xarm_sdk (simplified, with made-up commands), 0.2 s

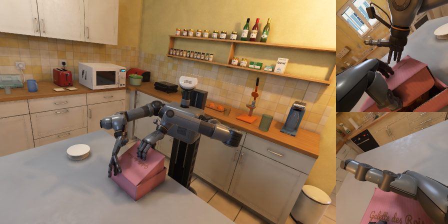R 652 33 136, -11 86 -50, 84 -19 -50, 96, tips 122 6 51, 29 108 123, 6 153 101, -20 130 112. L 544 50 136, 18 -2 -98, -97 14 -18, 70, tips 16 -4 123, 27 -90 125, 6 -90 125, -16 -90 121. Base. Camera 1199 519 677, -82 -46 -34, -53 84 13
right.set_servo_cartesian([652.3, 32.9, 135.6, -135.1, -44.7, 42.6])
right.set_gripper_position(850)
right.move_thumb(121.9, 5.6, 50.8)
right.move_index(29.2, 107.5, 122.9)
right.move_middle(5.6, 152.6, 101.3)
right.move_ring(-20.2, 129.8, 111.8)
left.set_servo_cartesian([544.5, 50.4, 136.3, -169.6, 0.6, -97.9])
left.set_gripper_position(616)
left.move_thumb(16.4, -3.8, 123.5)
left.move_index(27.5, -89.6, 124.9)
left.move_middle(5.6, -90.0, 124.6)
left.move_ring(-16.5, -90.1, 120.8)
base.move(0.0, 0.0, 0.0)

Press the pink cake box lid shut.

right.set_servo_cartesian([652.6, 32.9, 135.6, -135.0, -44.6, 42.4])
right.move_thumb(121.9, 5.2, 50.8)
right.move_index(29.0, 107.2, 122.8)
right.move_middle(5.6, 152.5, 101.4)
right.move_ring(-20.3, 129.0, 112.6)
left.set_servo_cartesian([536.5, 52.0, 122.0, -163.6, 0.6, -97.8])
left.set_gripper_position(587)
left.move_thumb(16.6, -6.9, 123.6)
left.move_index(28.0, -89.4, 124.9)
left.move_middle(5.6, -90.1, 124.6)
left.move_ring(-16.8, -89.9, 120.8)
base.move(-0.1, 0.0, 0.0)
